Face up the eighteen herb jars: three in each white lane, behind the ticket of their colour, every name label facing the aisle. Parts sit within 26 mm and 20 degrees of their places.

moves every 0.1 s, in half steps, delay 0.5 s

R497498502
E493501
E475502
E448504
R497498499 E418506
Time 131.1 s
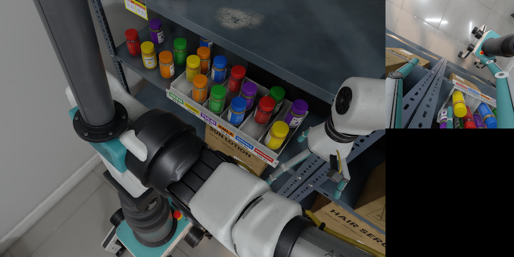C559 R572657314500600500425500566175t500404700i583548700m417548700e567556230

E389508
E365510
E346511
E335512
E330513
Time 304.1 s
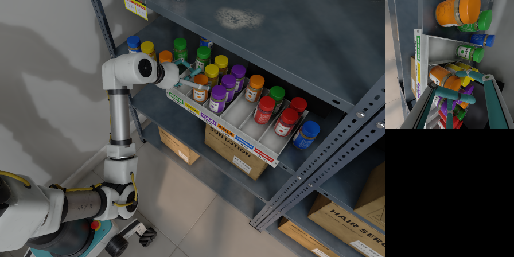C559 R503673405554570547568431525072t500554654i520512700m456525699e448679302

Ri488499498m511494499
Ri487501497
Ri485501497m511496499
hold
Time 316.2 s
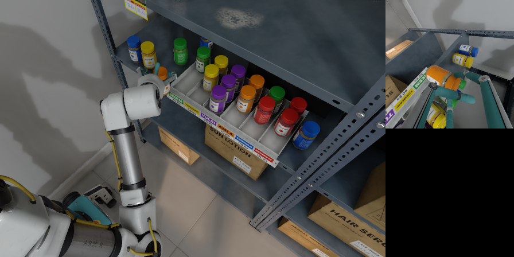C559 R472667401503559581529422555065t500554654i516509700m461522700e462677267

R583484443500558500500
R587484450500556500500
R588484458499556499500
R588484470500554497500
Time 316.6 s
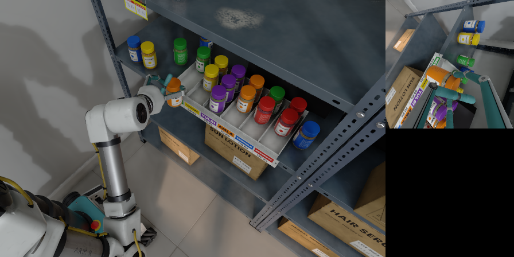C559 R484666389530559575545422543065t500554654i516509700m461522700e454681265

R587486483500554497500
R586490498500552497500
R584494512499550499500
R578502528500548500500e518480590
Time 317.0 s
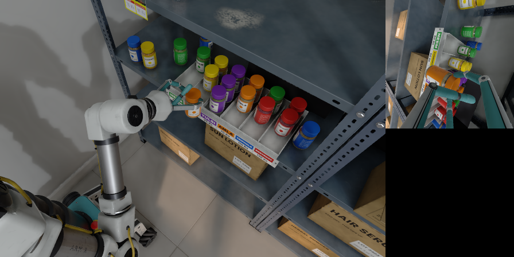C559 R501663378553559561558422525065t500554654i516509700m461522700e450683270

R571508538500544500500e519476588
R561516546500540500500e514476582
R551524548499536499500
R536534541500530500500
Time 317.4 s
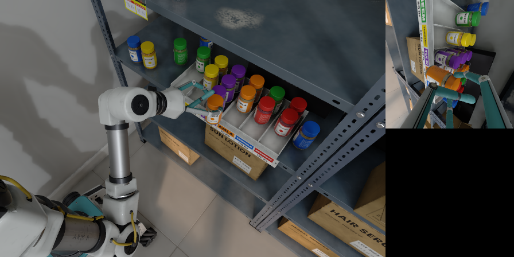C559 R518662374570558541562422506065t500554654i516509700m461522700e451682284

R521540530501524499500
R508538515501516499500
R502530504
R497518500
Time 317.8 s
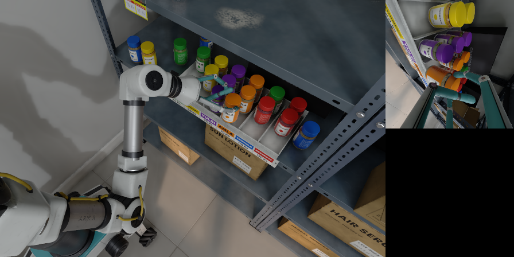C559 R531664379578559521562422490065t500554654i516509700m461522700e454678299

hold
hold
hold
Ri506503500m489506500
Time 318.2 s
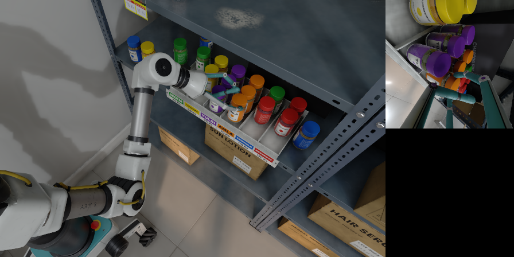C559 R536671383580559510560422481065t500554654i516509700m461522700e452677304

Ri505503499
Rm489506500
Ri507503499m491506499
Ri505503500m496503499
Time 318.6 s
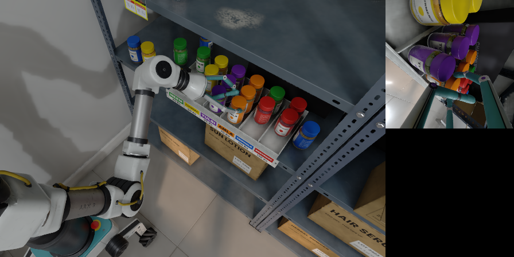C559 R536673383580559510559422481065t500554654i516509700m461522700e452677303

Rm499501499
Rm501499500
hold
hold
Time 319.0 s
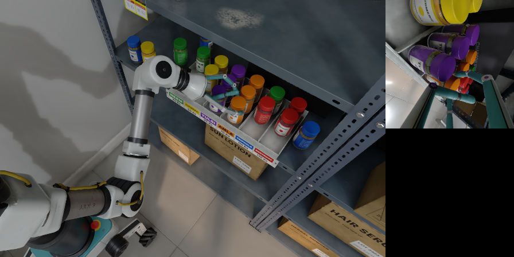C559 R536673383580559510560422481079t500554654i522512699m448529700e452677303

R482488499
R465478500
R448472512500498500500
R440470526499496499500e487496523
R432474546499492499500e484494532
R427476564499488499500e482492537
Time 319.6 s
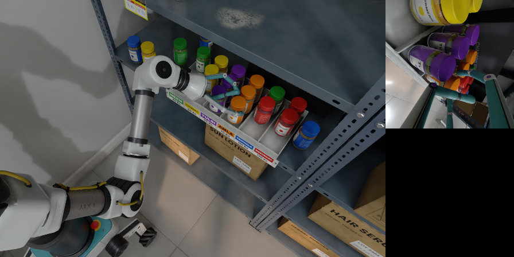C559 R535673383580559510560422481083t500554654i525514699m447530699e451677304

R422482581500484500500e476488546
R419486594500482500500e474486552
R418490604500480500500e472482553
R419492611500480500500e472478556
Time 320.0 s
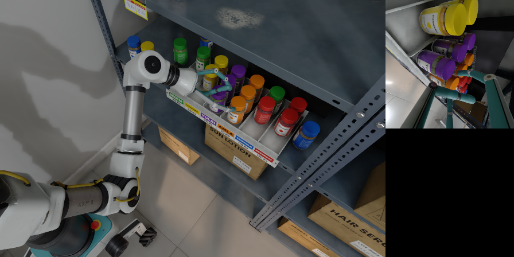C559 R526668387580558512560422483083t500554654i525514699m447530699e448677307

R418496615501478501500e471474558
R420498619501478501500e473472559
R421500618501478501500e474470558
R427500615500480500500
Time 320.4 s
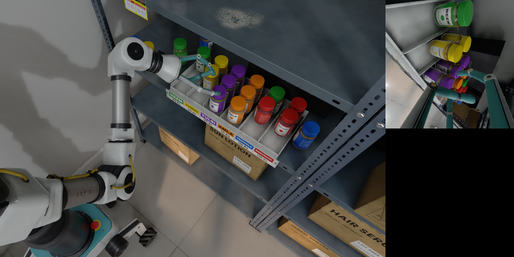C559 R513666403579558519561421489083t500554654i525514699m447530699e444675316

R432502609500480500500
R437502603500480500500
R444502593501482501500
R451502580501484501500e500468538
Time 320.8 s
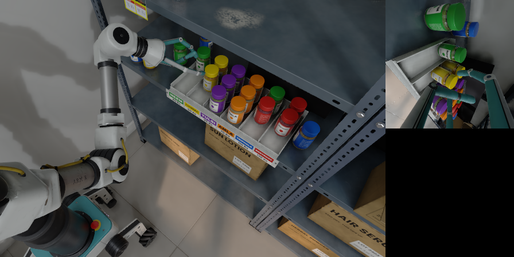C559 R499666424576559529562422496083t500554654i525514699m447530699e439670326

R461502562501488501500e518470528
R473502546500492500500e519476520
R484500526500494500500e510484512
hold
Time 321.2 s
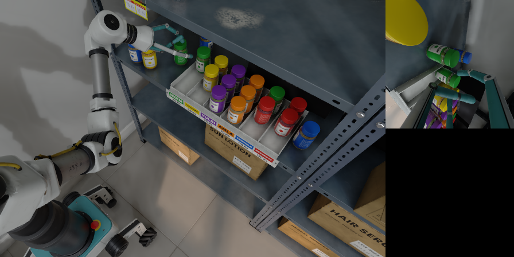C559 R488667443572559537562422504083t500554654i525514699m447530699e434664336

R494496503
hold
hold
R504516501
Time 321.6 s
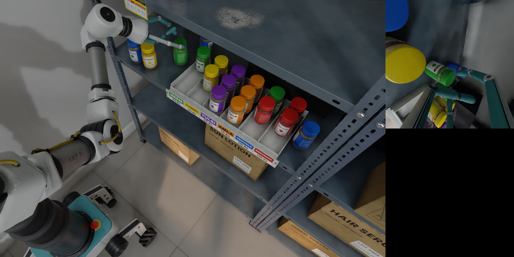C559 R483668453570559541562422507083t500554654i525514699m447530699e436659340

R509532505503500500500
R510538507
R506528505
R501514501
hold
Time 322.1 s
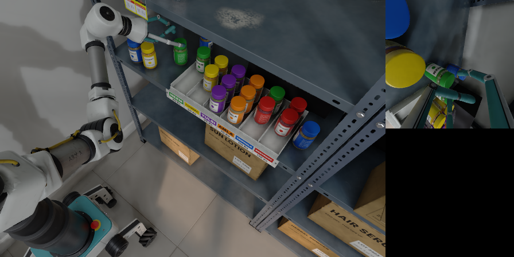C559 R482668454569559542562422507083t500554654i525514699m447530699e436659340

hold
hold
hold
Ri495497501m511494500
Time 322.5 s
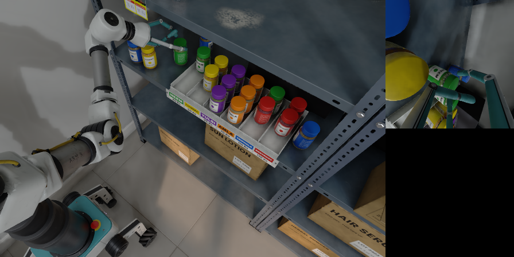C559 R484673455569559542562422507083t500554654i525514699m447530699e437660339

hold
Ri494497501m511494500
Ri493496499m509495500
Ri493496499m509495500
R497498500m509495500
Ri492496499m510494499
